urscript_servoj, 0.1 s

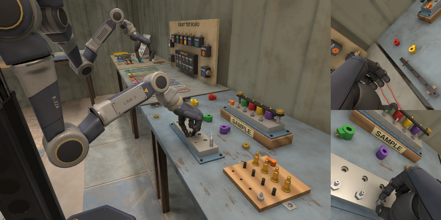R joints -6 8 -13 95 -17 -71 31, 477 -120 45, 1 -1 -100, 98 -17 1, 2, tips 17 34 124, 20 57 125, 7 45 62, -10 43 55, -22 42 51. L joints 70 46 -49 109 51 -96 -5, 439 346 251, 0 0 -100, -98 18 0, 39, tips 15 -20 124, 21 -75 125, 4 -74 125, -12 -75 122, -27 -77 109. Torso joints 636. Base. Camera 204 -688 425, 28 87 -41, 94 -33 -5
servoj([-0.1060, 0.1446, -0.2319, 1.6573, -0.2895, -1.2400, 0.5346]) # right
rq_move(250) # right
set_thumb([0.017, 0.034, 0.124]) # right
set_index([0.020, 0.057, 0.125]) # right
set_middle([0.007, 0.045, 0.062]) # right
set_ring([-0.010, 0.043, 0.055]) # right
set_little([-0.022, 0.042, 0.051]) # right
servoj([1.2246, 0.8066, -0.8504, 1.9010, 0.8879, -1.6822, -0.0788]) # left
rq_move(150) # left
set_thumb([0.015, -0.020, 0.124]) # left
set_index([0.021, -0.075, 0.125]) # left
set_middle([0.004, -0.074, 0.125]) # left
set_ring([-0.012, -0.075, 0.122]) # left
set_little([-0.027, -0.077, 0.109]) # left
set_torso([0.636])
set_base([0.000, 0.000, 0.0000])

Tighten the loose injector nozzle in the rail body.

servoj([-0.1024, 0.1505, -0.2300, 1.6552, -0.2673, -1.2441, 0.5112]) # right
rq_move(255) # right
set_thumb([0.018, 0.036, 0.123]) # right
set_index([0.020, 0.054, 0.124]) # right
set_ring([-0.010, 0.043, 0.056]) # right
set_little([-0.021, 0.042, 0.051]) # right
set_little([-0.027, -0.078, 0.109]) # left
set_base([0.000, 0.000, 0.0004])
